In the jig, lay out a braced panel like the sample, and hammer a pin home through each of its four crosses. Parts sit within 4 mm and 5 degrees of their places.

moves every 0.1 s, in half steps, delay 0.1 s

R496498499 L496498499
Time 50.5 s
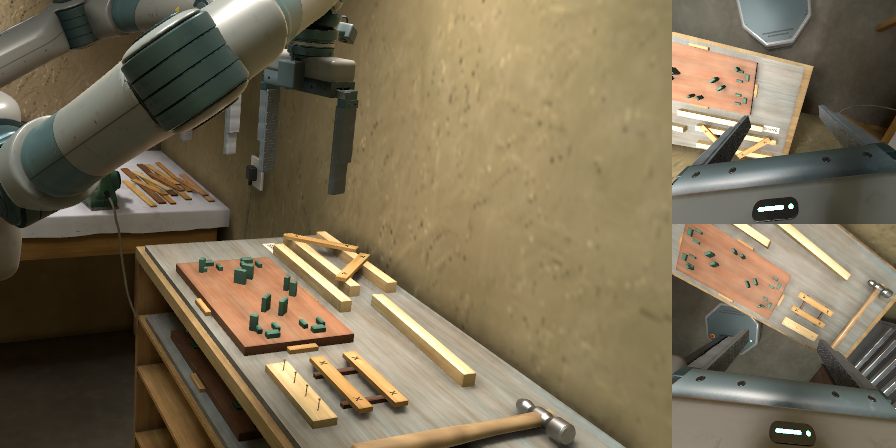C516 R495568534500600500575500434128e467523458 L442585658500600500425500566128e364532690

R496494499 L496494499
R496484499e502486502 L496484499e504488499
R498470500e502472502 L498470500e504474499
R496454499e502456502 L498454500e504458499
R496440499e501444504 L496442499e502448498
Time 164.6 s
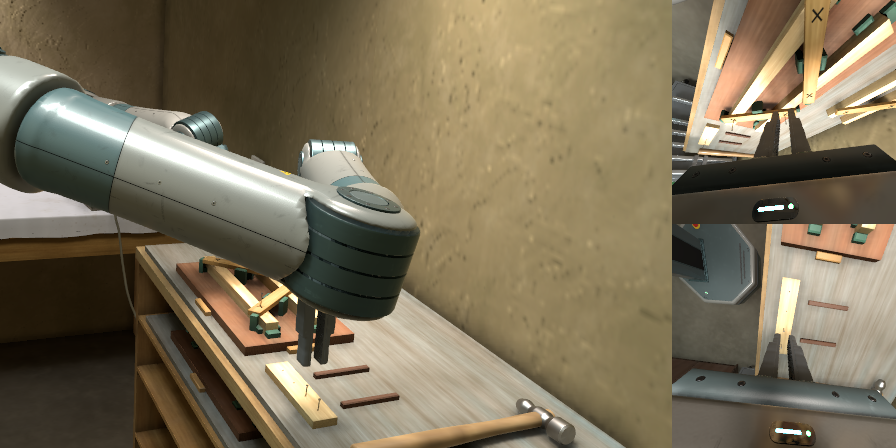C516 R505625506500600500589500546014e511555422 L485623592557580482530500595016e376574652

R498512499500500500500
hold
hold
hold
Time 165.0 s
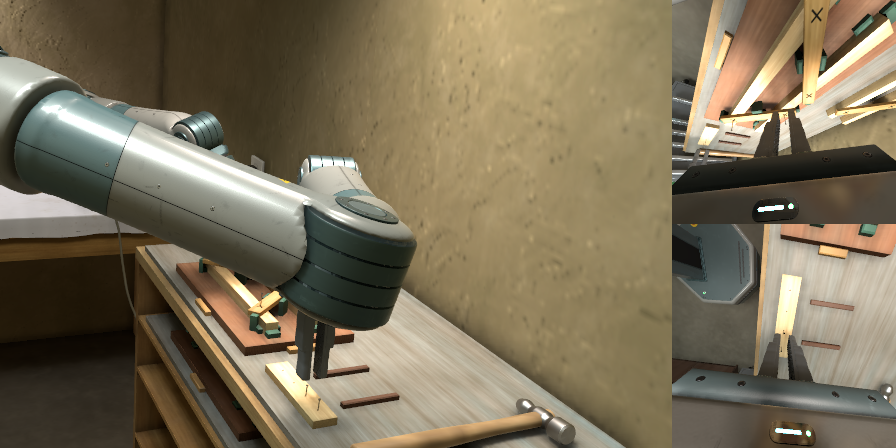C516 R505628506500600500589500546014e510556421 L485623592557580481530500595016e376574652

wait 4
R496498502
hold
hold
hold
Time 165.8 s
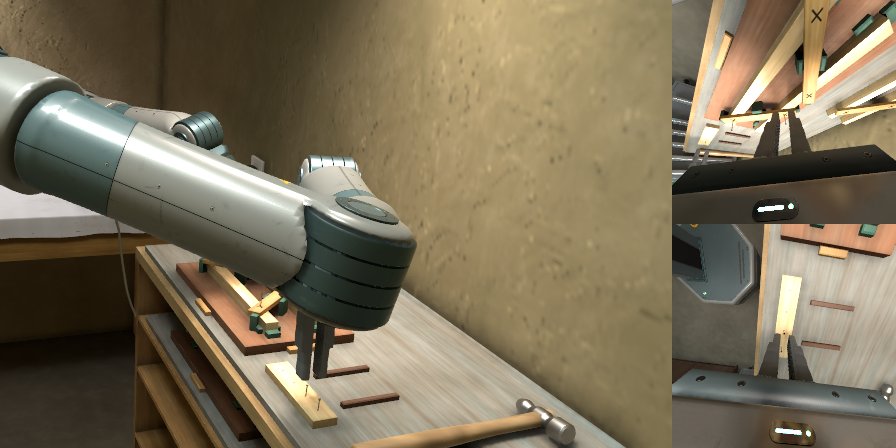C516 R505628506500600500589500546014e510557422 L485623592557580482530500595016e376574652

hold
R497502500
R497506500
R497512500
R496518499
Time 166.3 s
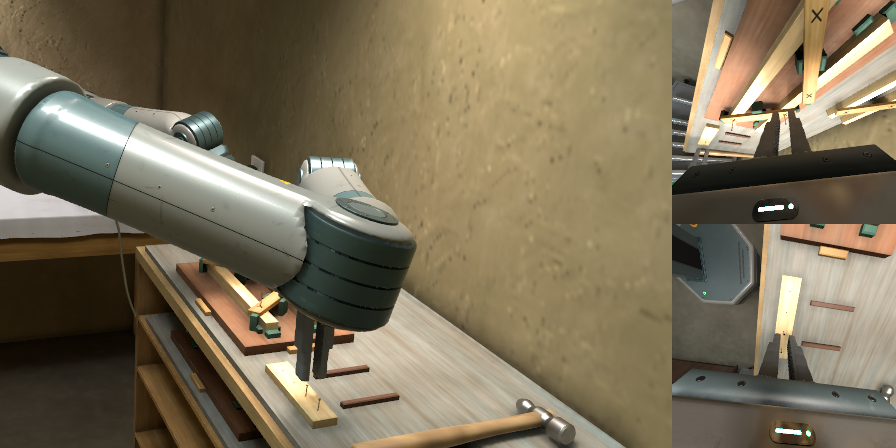C516 R505629506500600500589500546014e510557422 L485623592557580482530500595016e376574652

R496522499
R496522499
R498516499
R498512499
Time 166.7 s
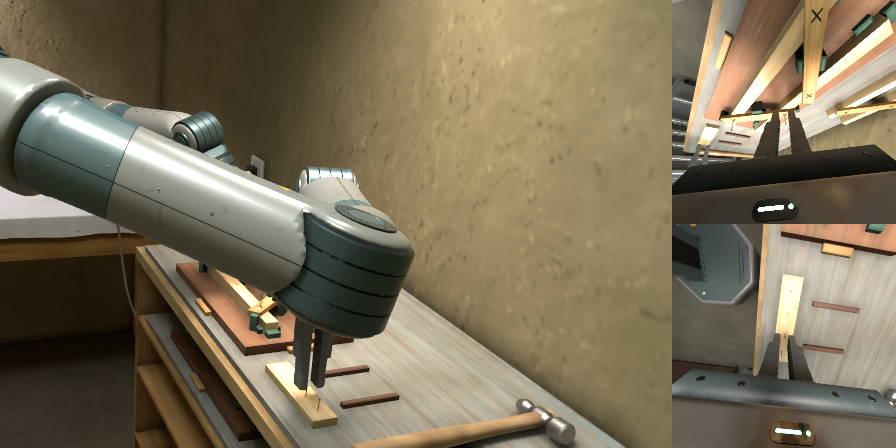C516 R505632506500600500589500546014e510558422 L485623592557580482530500595016e376574652

hold
hold
hold
hold
hold
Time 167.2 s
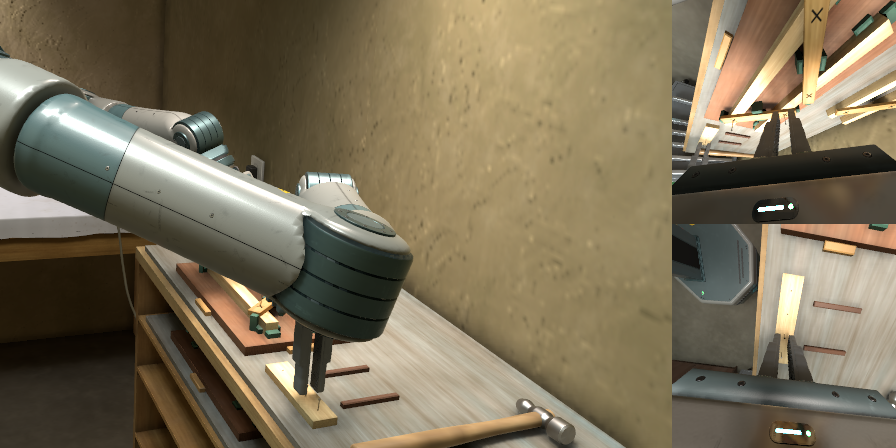C516 R505634506500600500589500546014e510559422 L485623592557580481530500595016e376574652

L492486501
R498496499 L488476503500502500500
L484468508500512500500
R498496499500500500486 L485468514500524500497
L492474519500536500500
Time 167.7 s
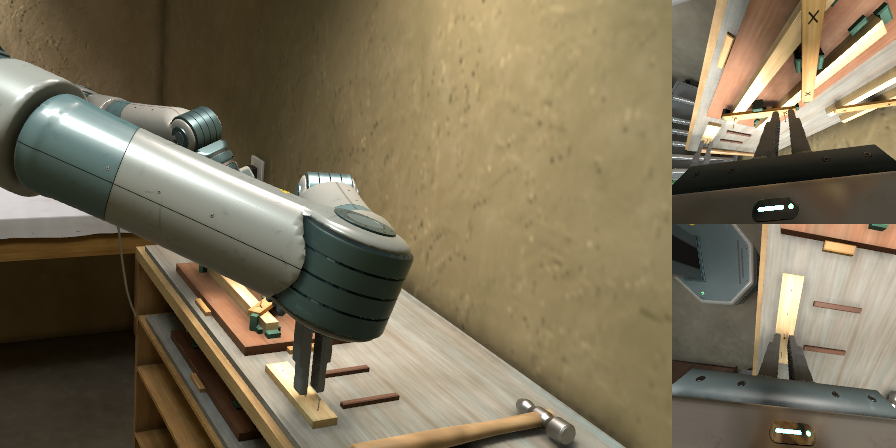C516 R505634506500600500589500546014e510559422 L484620592557580481532500595016e375572653

L498482520500544500500
R500494500 L502488521500548500500
R498488499 L505492521500548500500
R498470499 L506492519498550499500
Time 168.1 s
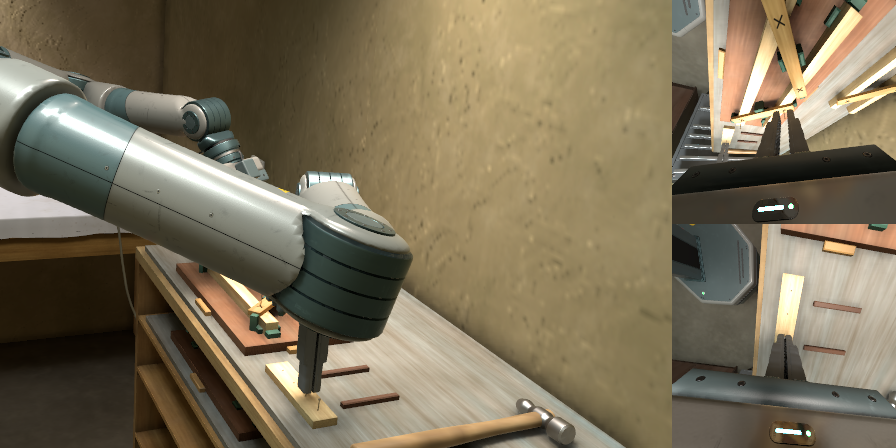C516 R505633506500600500589500546002e510559422 L483617595551580469552500586013e373566655

R497450500 L505494521498550499500
R497416508500502500500 L507494522500550497500
R494392523500506500500 L504494522501550498500
R485402558500514500500e527460566 L504494522501550498500
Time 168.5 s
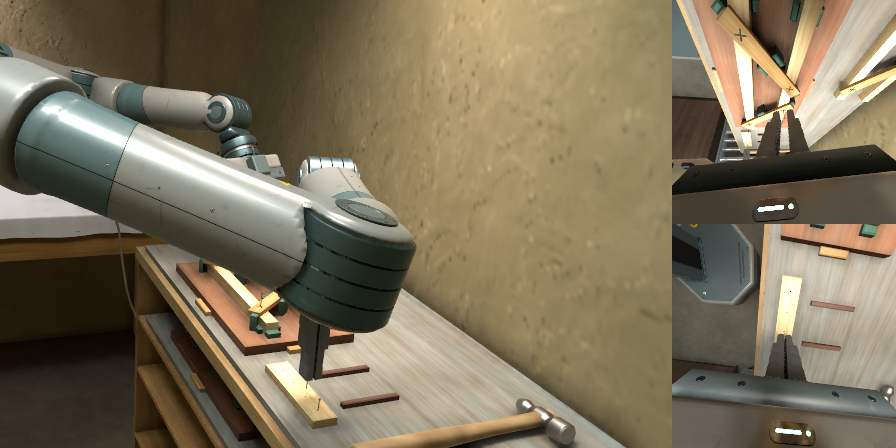C516 R505627507500600500589500546002e511556422 L484617599541580456573501569013e376564655

R476430596500522500500e531476608 L503494524500550500500e552490486
R468462627500528500500e529494641 L503494524500550500500
R465482642500532500500 L503494527500550500500
R464494646500534500500 L501496523501550498500
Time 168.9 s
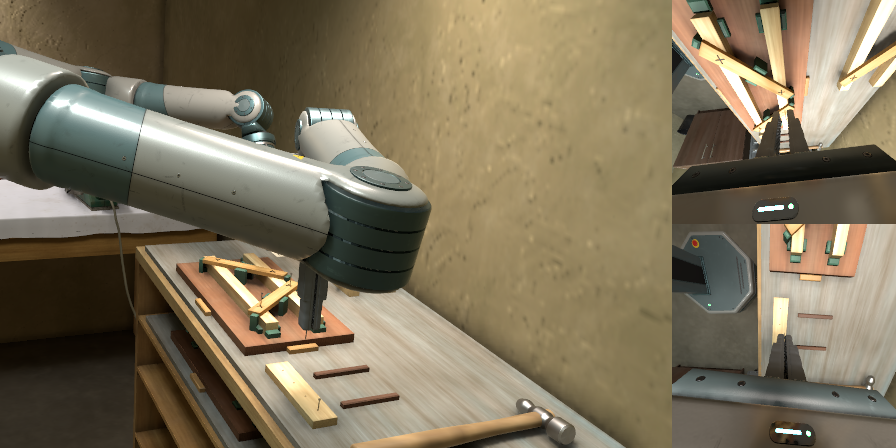C516 R502614519500600500593500537002e515551435 L485616603527580447589501546013e382563653

R461496647500534500500 L501494523501550498500
R461498647501534498500 L501494523501550498500
R461498647501534498500 L501494526500550500500
R463498645501534498500 L501496526500550500500
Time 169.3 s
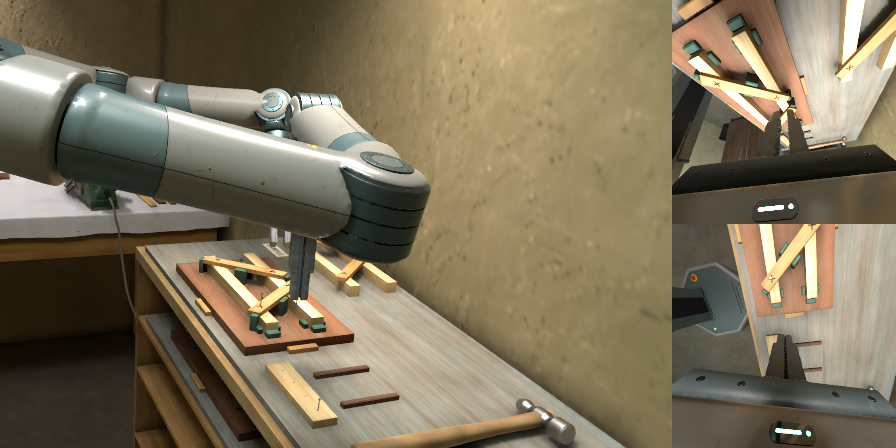C516 R497614543499600499598501519002e516553460 L486616607512580441598500520013e392562650

R464498646503534500500 L501496526500550500500
R463498648503534500500e462498643 L500500524500550500500
R463498648503534500500 L499504522500550500500
R464498646501534498500 L497514515501544498500
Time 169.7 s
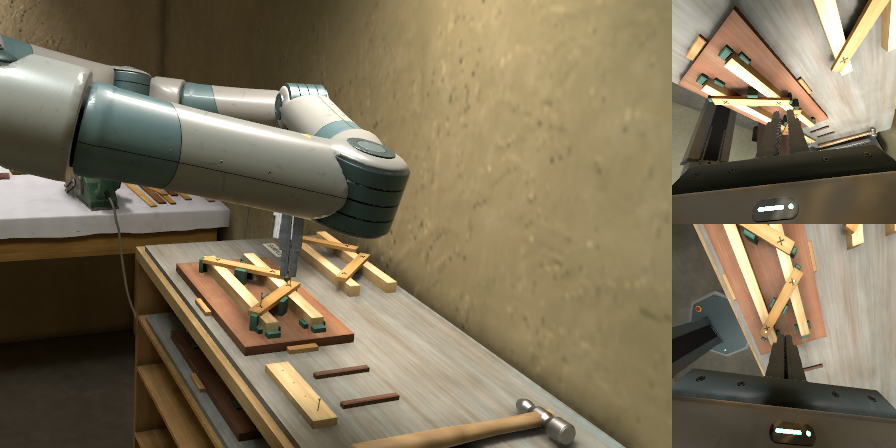C516 R491614566499600499600501500002e512554484 L486616612495580440600500492013e404560644

R464498644501534498500 L497524505503536500500
R466498638501532498500 L494528498
R468498627501530498500 L495524494
R475498600504524498500 L496516492
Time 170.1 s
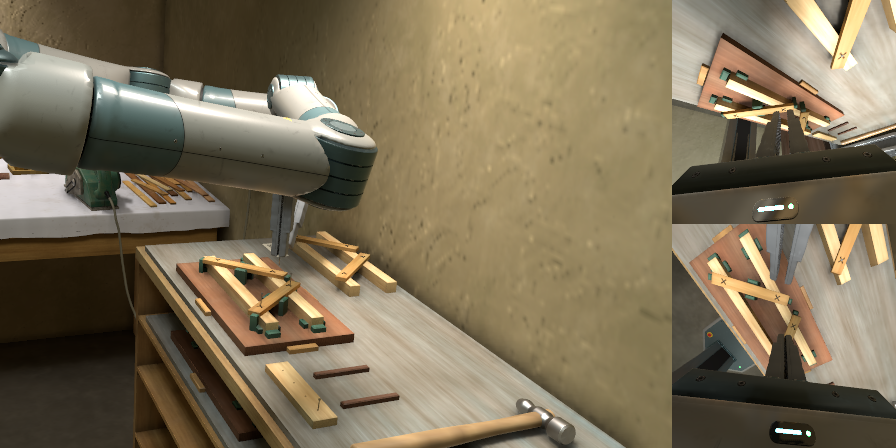C516 R486614590499600499598501481002e502553507 L486619614483580442596500471013e413559637

R482498570504516498500 L496508495500502500500
R490498537504510498500
hold
hold
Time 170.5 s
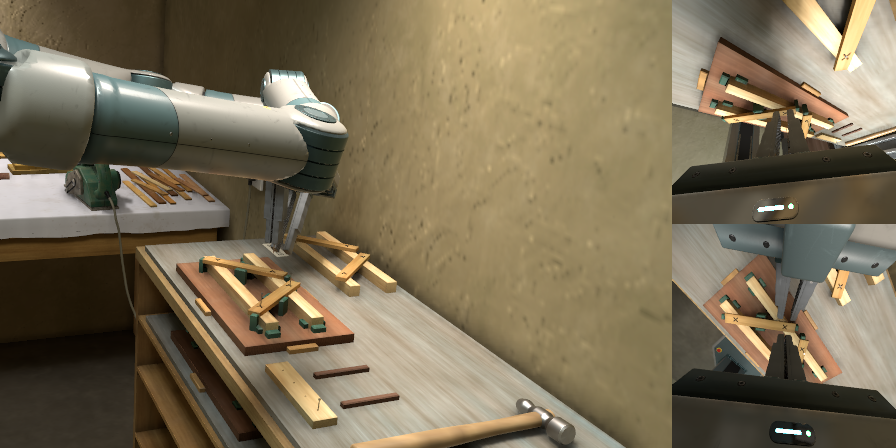C516 R482614604500600500596500471002e494552519 L486621613482580443595500470013e414560637

R498498499500500500500
hold
hold
hold
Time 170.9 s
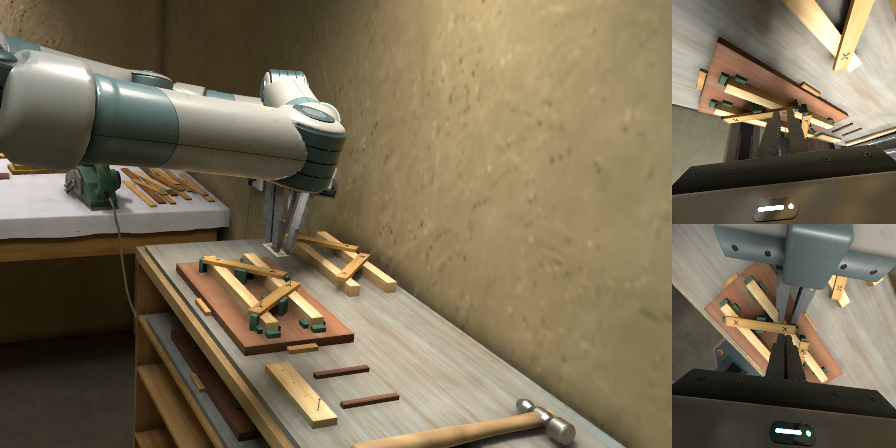C516 R482614604500600500595500470002e494552520 L486621613482580443595500469013e414560636

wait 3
R501496496
R502496494 L499496494
hold
hold
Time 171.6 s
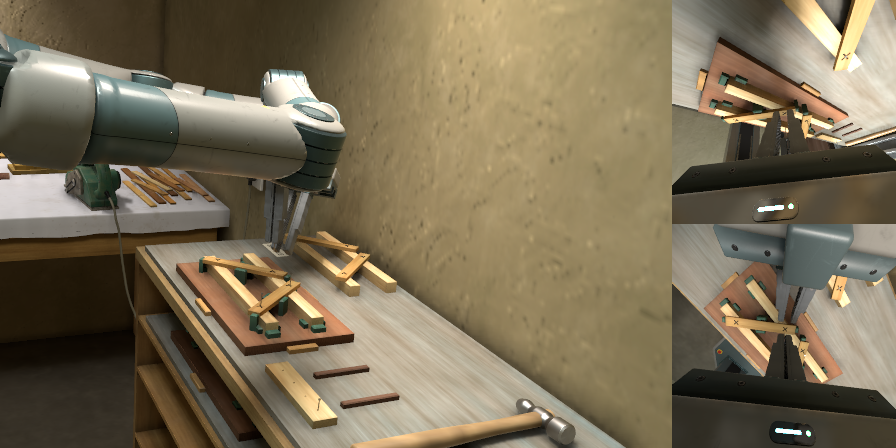C516 R483614604500600500595500470002e494552520 L486621613482580443595500470013e414560636

hold
hold
R498502496
R498508496
R499516494 L496500495
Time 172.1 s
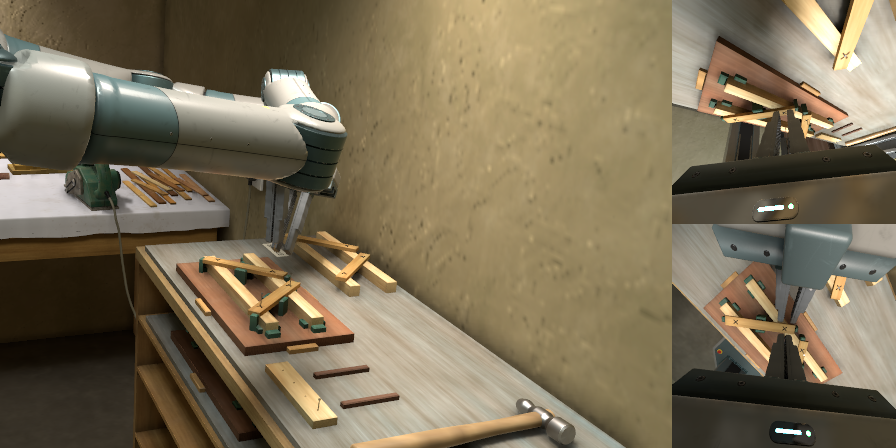C516 R483614604500600500595500470002e494552520 L486621613482580443595500470013e414560636

R500524493 L496504492
R500530493 L495512487
R500532493 L495516479e499508494
R499528494 L493518475e501510496
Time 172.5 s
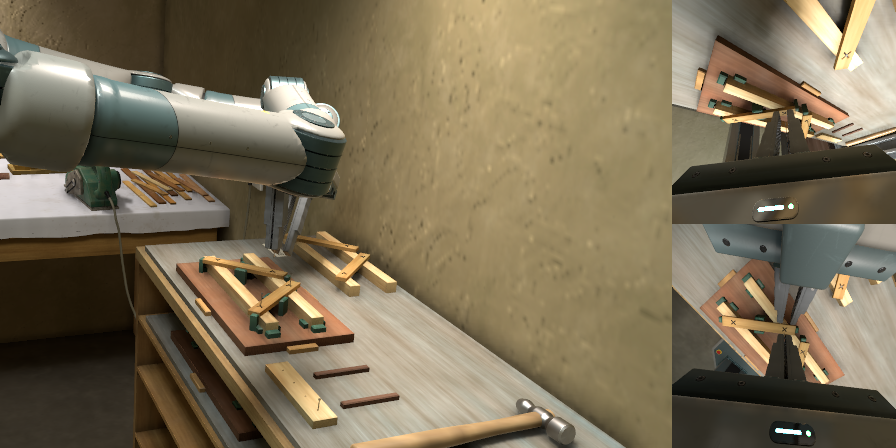C516 R483617604500600500595500470002e494554519 L485622612482580443595500469013e414561637

R499522494 L491516474e500508497
R498516496 L490514476
R500510497 L492510477
R500504497 L493506483
